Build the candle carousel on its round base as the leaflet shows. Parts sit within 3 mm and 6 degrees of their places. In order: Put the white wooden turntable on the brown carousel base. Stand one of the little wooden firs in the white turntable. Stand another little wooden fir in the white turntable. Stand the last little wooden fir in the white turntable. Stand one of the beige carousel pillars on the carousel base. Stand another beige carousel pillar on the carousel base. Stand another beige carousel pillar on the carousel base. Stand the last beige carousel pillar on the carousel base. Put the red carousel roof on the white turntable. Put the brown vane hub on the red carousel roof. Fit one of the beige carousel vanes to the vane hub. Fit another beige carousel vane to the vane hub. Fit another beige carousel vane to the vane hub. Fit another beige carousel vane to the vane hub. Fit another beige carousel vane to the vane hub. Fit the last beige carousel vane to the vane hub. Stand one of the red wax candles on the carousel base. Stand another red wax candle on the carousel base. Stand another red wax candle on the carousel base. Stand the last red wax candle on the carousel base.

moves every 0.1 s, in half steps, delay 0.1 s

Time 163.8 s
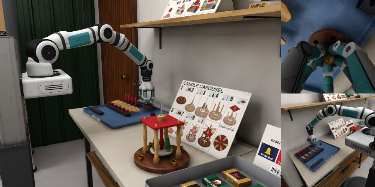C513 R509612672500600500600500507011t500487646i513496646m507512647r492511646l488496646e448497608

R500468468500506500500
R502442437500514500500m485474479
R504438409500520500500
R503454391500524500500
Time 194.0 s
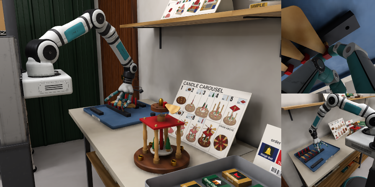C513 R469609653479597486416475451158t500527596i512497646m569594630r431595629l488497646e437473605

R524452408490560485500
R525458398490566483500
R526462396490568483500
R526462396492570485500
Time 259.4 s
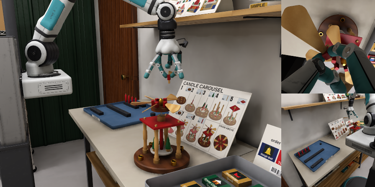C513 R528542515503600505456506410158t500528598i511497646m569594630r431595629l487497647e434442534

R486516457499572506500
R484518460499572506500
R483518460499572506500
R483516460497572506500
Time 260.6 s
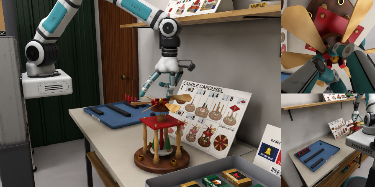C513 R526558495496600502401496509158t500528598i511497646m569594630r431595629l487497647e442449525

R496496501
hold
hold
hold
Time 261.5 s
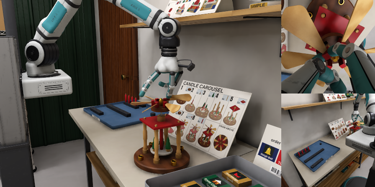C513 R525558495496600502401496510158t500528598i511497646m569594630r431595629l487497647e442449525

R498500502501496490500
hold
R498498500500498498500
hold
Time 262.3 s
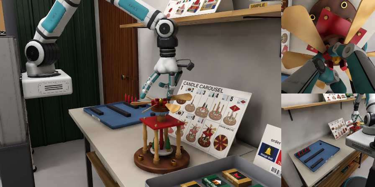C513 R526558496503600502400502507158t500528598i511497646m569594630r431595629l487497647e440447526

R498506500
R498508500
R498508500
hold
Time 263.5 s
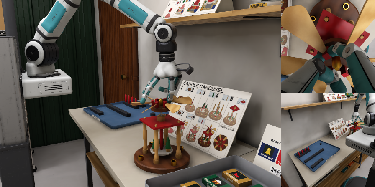C513 R526563496503600502400503507158t500528598i511497646m569594630r431595629l487497647e442449525

hold
R496498501
hold
hold
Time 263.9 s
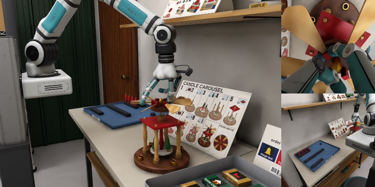C513 R526563495504600502400504509158t500528598i511497646m569594630r431595629l487497647e441449525

hold
Rt500499499i503499500l497499500
hold
Rt500499499i504499500l496499500
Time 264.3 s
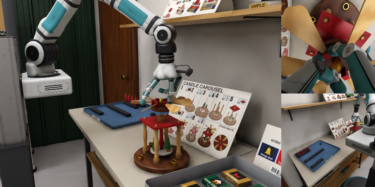C513 R526564495504600502400504509158t500528598i512497646m569594630r431595629l486497647e441449525

Ri504499500l496499500
Ri503498500l497498500
Rt500501501i503498500l497498500
Ri504498501l497498500
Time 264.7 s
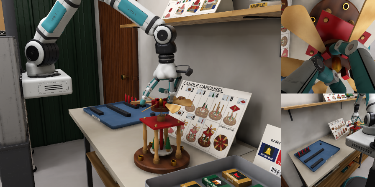C513 R526564495504600502400504509158t500527597i516495645m569594630r431595629l482495646e441449525

Rt500500499i505498501
Rt500499499l498499500
Rt500499499
hold
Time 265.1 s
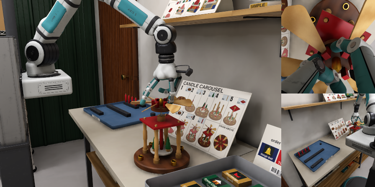C513 R526564495504600502400504509158t500527597i521493646m569594630r431595629l479493646e441449525

Rt500500501
R498494500t500501503
R496478501
R490460501t500501500
R476448501t500500499
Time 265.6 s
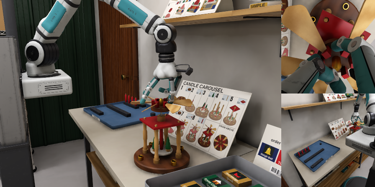C513 R526561496504600502400504509158t500528599i521493646m569594630r431595629l479493646e439447526

R466448503
R474466503t500500501
R490488501t500500502
hold
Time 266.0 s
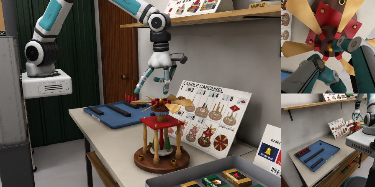C513 R521552496504600502400504509158t500528599i521493646m569594630r431595629l479493646e434443527

hold
Rt500497507i507498499m498498502r501499500l493498499
Rt500487523m493490509r507490509
Rt500484528i507498500m491488510r509488510l493497500
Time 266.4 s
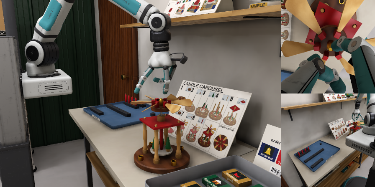C513 R521552496504600502400504509156t500526604i524492646m568593631r432594630l476493646e434443527

Rt500490510i510497501m491488510r509488510l490497501
Rt500490505i510497501m491487508r509487508l490497501
Rt500489505m491487508r510487508
Rt500488508m490487507r510487507
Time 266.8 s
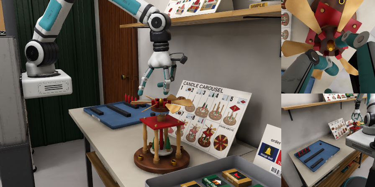C513 R521552496504600502400504509121t500511623i534489646m557578642r443579642l466489646e434443527

Rt500485511m490486506r510486506
Rt500481512m490486505r510486505
Rt500478513m490486504r510486504
Rt500478510m490486503r510486503
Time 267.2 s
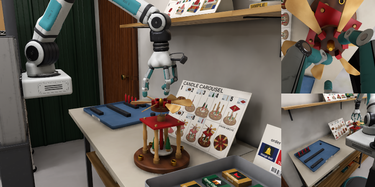C513 R521552496504600502400504509093t500491638i537488647m545562650r455563649l463488647e434443527

Rt500480506m490486502r510486502
Rt500481504m490486501r510486501
Rm491488500r510487500
Rt500493501m494491499r507490499
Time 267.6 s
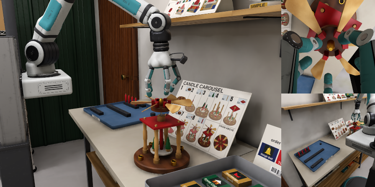C513 R521552496504600502400504509083t500465646i537488647m533546652r467546652l463488647e434443527

Rm496494498r505493498
Rm497495498r504495498
Ri492502500m499499498r502497498l508502500
Ri493502502m490487497r505493501l507502502
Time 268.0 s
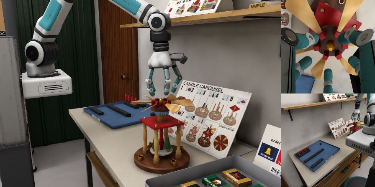C513 R521552496504600502400504509071t500461647i537488647m528537650r473537650l463488647e434443527

Ri493502501m491488497r507491499l507502501
Ri491503500m492489498r509487496l509503500
Rm495494499r509487496l508502499
Ri494502499m497496499r509487495
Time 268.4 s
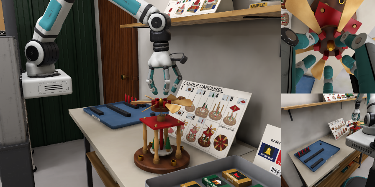C513 R521552496504600502400504509053t500461647i527491648m519526647r481526648l473491648e434443527

Rr509488494
Rr509488493
Rr508489492
Rr508489492
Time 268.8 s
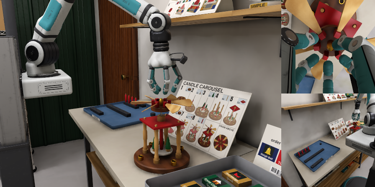C513 R521552496504600502400504509038t500461647i523492647m517523647r492512641l477492647e434443527

Rr508489491
Rr507490490
Rr507490490
R497498506500498500500r506491489
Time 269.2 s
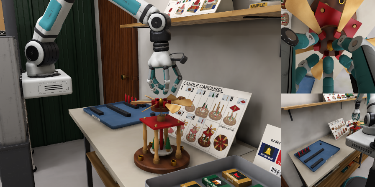C513 R521552496504600502400504509029t500461647i523493647m517523647r501499630l477492647e434443527

R488498546500484498500r506492489
R476498594499466494500r506492488
R470498619497456492500r505493488
R468500621497454492500r505494488
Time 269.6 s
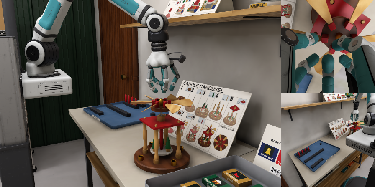C513 R518553509506600502401506492038t500461647i523493647m517523647r508489617l477492647e428438534

R470504619499454490500r504494487
R471506617499452490500r503496489
R471510617497450490500r502498491
R471512617495448491500r501499493
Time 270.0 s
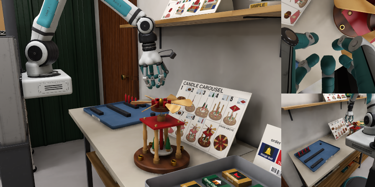C513 R512554536512599503411512456043t500461647i523493647m517523647r512483603l477492647e420434543

R469516617495446491500r500500494
R469520615494444489500r500500495
R469524615492442489500r499500496
R469526613492442487500
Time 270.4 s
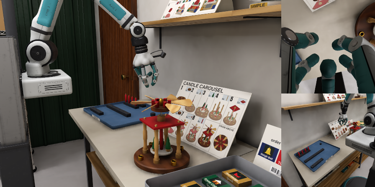C513 R506558562519598504438515423043t500461647i523493647m517523647r513483595l477492647e416433550

R469530613490440487500r500500498
R469530611488440487500
R469532611488440485500
R469532611486438486500
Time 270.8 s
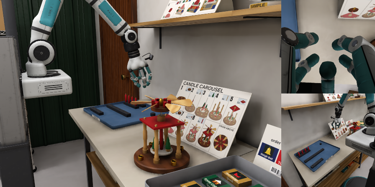C513 R500565587526596505480510403043t500461647i523493647m517523647r512483593l477492647e416434558

R469532613484438486500
R469530613484440486500
R469530611484442486500
R469530611482442484500
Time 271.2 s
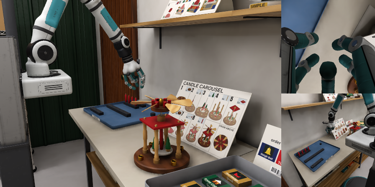C513 R493572613534594506526497404043t500461647i523493647m517523647r513483593l477492647e419437570

R469530611482442484500
R469530611480444485500
R471528611480448485500
R471528611480450485500
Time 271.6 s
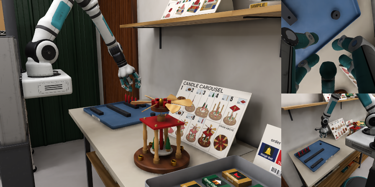C513 R487579638542590508562477425043t500461647i523493647m517523647r513483593l477492647e420444585

R471526611482452484500
R473524613482454484500
R473522613482458484500
R473522613482462484500
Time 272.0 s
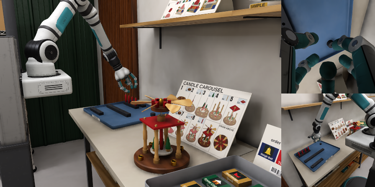C513 R481585664549586510580459456043t500461647i523493647m517523647r513483593l477492647e418455601

R473522613483464482500
R473520615483464482500
R473520615483466482500
R475520612483466482500
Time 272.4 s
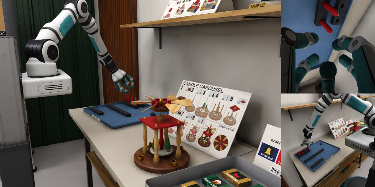C513 R476590690557581513582445486043t500461647i523493647m517523647r513483593l477492647e414469616

R475520612481466482500
R474522610481470482500
R479538584486478488500
R486554548493486493500
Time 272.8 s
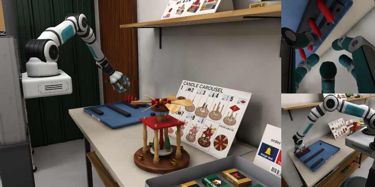C513 R470596715564576515574435513043t500461647i523493647m517523647r513483593l477492647e409489627

R496538519497492496500
R500512502
hold
hold
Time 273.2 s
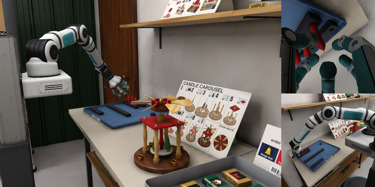C513 R470603719565575516572433518043t500461647i523493647m517523647r513483593l477492647e409495629

hold
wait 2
R501496494
hold
hold
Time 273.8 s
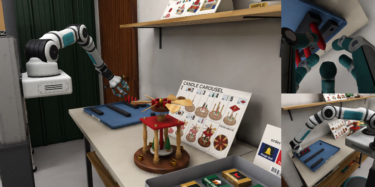C513 R470603719565575516572433518043t500461647i523493647m517523647r513483593l477492647e409495628

hold
R497516496500500498500
R497532496
R499534496
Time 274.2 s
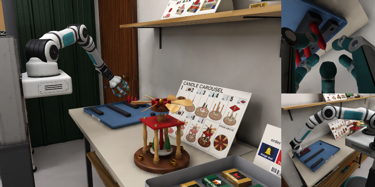C513 R470605719565574516572433518043t500461647i523493647m517523647r513483593l477492647e409498629

R499524496
R499512496
hold
hold
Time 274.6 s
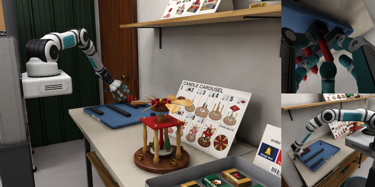C513 R470610719565574516572433518043t500461647i523493647m517523647r513483593l477492647e409501630

hold
Ri496501500l504502500
hold
Ri496501500
Ri495502499l505502499
Ri495502499l505502499
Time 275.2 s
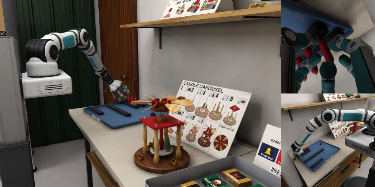C513 R470610719565574516572433518043t500461647i519494647m517523647r513483593l481494647e409501630

Ri495502499l505502499
Ri494502498l506502498
Ri494502498l506502498
Ri494502498l506502498
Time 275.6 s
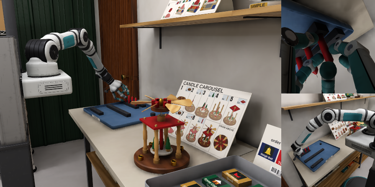C513 R470610719565574516572433518043t500461647i514496646m517523647r513483593l486496646e409501630

Ri493501497l507501497
hold
hold
R498472498
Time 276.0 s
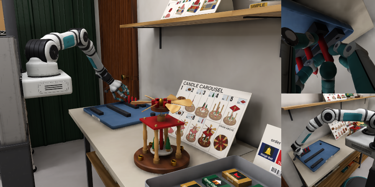C513 R470610719565574516572433518043t500461647i513497646m517523647r513483593l487497646e409501630

R499450492
R505448461501508504500
R512460424501514506500
R518474397501520508500
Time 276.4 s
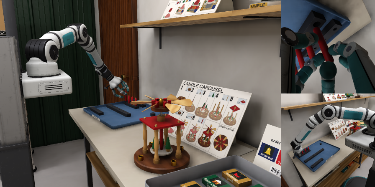C513 R471602713564575514574434515043t500461647i513497646m517523647r513483593l487497646e410488626

R522488380501524510500
R521494374501524508500
R521496374499524508500
R521496374499526508500
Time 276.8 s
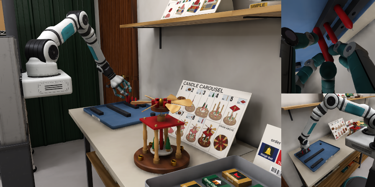C513 R475600687561579505579439502043t500461647i513497646m517523647r513483593l487497646e415473618

R521496374499526506500
R521496374499526506500
R521496374499526506500
R521496374499526504500
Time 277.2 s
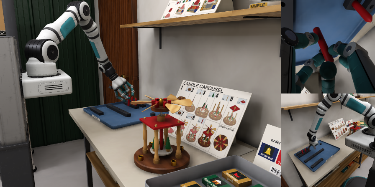C513 R480599660557582494581443487043t500461647i513497646m517523647r513483593l487497646e420464609

R521496374498526502500
R521496374496526503500
R522496376496526503500
R522496376498526500500
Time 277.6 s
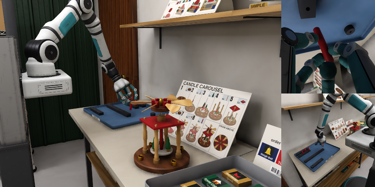C513 R485599632552583482578445472043t500461647i513497646m517523647r513483593l487497646e425457600

R521498374498528500500
R521498374496526501500
R522496376496526499500
R520496376496526499500
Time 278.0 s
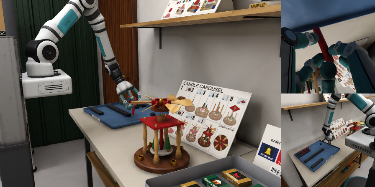C513 R489599605547583471572444458043t500461647i513497646m517523647r513483593l487497646e432454590

R519496374496526497500
R521496374496526497500
R522498376496524497500
R522498376493524495500
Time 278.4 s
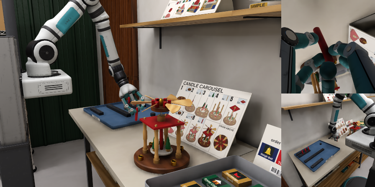C513 R494598577542581460561442446043t500461647i513497646m517523647r513483593l487497646e439452579

R521496374493526493500
R519496374493526493500
R520498376493524493500
R522500380493522493500
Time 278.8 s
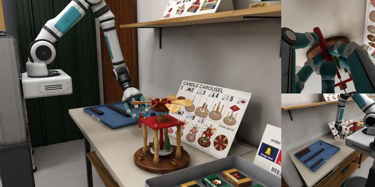C513 R499598550537578449548437439043t500461647i513497646m517523647r513483593l487497646e446453567

R525500388495518493500
R526504406495512495500
R526508424497508496500
R528510438
